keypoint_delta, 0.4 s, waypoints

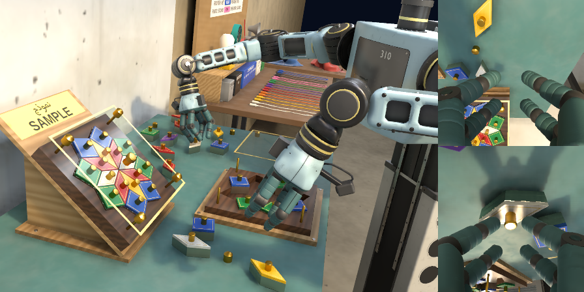R -12 469 1294, 31 91 -29, 68 0 73, 22, tips 18 -19 131, 19 19 132, -19 18 131, -19 -18 131. L 109 348 633, -41 91 11, -26 0 -97, 21, tips 19 19 131, 19 -19 131, -19 -19 131, -19 19 131. Base. Camera 522, 4 36 93, 99 -10 0

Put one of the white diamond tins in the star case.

R500502500508500508493500492t500505500i500494499m500495500r500505500 L500500500499500496501500504t500500500i500500500m500500500r500500500 B500500500
